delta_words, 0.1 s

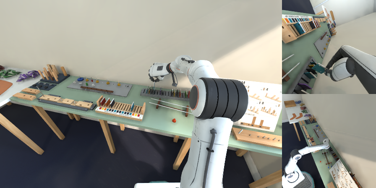R 109 471 764, 1 82 57, -97 -13 21, 0, tips 21 57 176, 24 76 178, 9 64 89, -15 61 79, -31 59 72. Camera 643, 0 62 78, 100 0 0

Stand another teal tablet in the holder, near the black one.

R left 50 up 1 near 22 tipnear 2t501508498i501491497m500500500r500501500l501500500
